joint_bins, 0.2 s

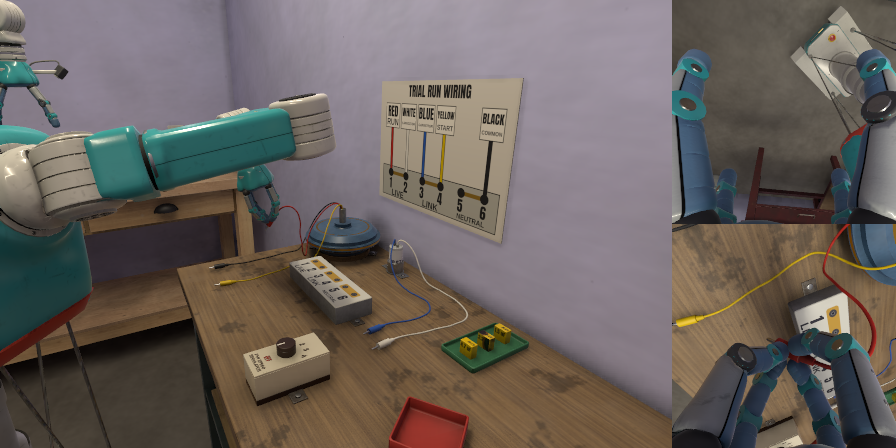R joints 79 79 -72 111 -94 93 -15, 443 -392 153, 5 -24 -97, -45 -87 19, 4, tips 0 -4 122, 14 0 121, 0 13 122, -6 0 123. L joints 108 50 -59 95 -64 111 -14, 397 137 371, 0 0 -100, 0 -100 0, 126, tips 0 73 123, 73 0 123, 0 -73 123, -73 0 123. Torso joints 420. Base. Camera -414 -681 443, 93 14 -33, 14 -99 -1

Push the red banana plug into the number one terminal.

127 132 118 135 91 139 139 0 128 129 128 126 128 126 128 126 126 130 128 126 128 128 128 128 128 128 128 255 128 128 128 128 128 128 128 128 128 128 128 128 128 128 128 128
